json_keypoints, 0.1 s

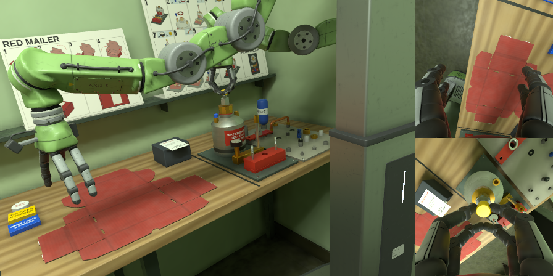R 409 195 253, 0 0 -100, -56 -83 0, 17, tips 18 -17 146, 18 16 146, -18 5 142, -18 -6 142. L 73 764 179, 0 0 -100, 92 40 0, 126, tips 18 74 147, 18 -74 147, -18 -74 147, -18 74 147. Base. Camera -633 701 458, 88 -35 -31, -41 -91 -12
{"right": {"points": [409.1, 195.0, 373.0, 419.1, 210.2, 253.0, 398.1, 179.3, 253.1], "thumb": [18.4, -17.1, 146.0], "index": [18.4, 16.3, 145.9], "middle": [-18.4, 4.7, 142.0], "ring": [-18.4, -6.5, 142.5]}, "left": {"points": [73.2, 763.9, 299.2, 140.2, 792.7, 179.1, 6.1, 734.7, 179.2], "thumb": [18.4, 74.0, 146.6], "index": [18.4, -74.1, 146.5], "middle": [-18.4, -74.1, 146.5], "ring": [-18.4, 74.1, 146.5]}, "base": [0.0, 0.0, 0.000]}

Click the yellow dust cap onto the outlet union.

{"right": {"points": [409.1, 195.3, 367.1, 414.9, 204.4, 247.1, 402.3, 185.8, 247.2], "thumb": [18.4, -1.4, 139.8], "index": [18.4, -5.7, 136.6], "middle": [-18.4, -5.1, 137.3], "ring": [-18.4, 4.1, 137.4]}, "left": {"points": [73.0, 763.7, 299.4, 140.1, 792.4, 179.4, 6.0, 734.5, 179.4]}}
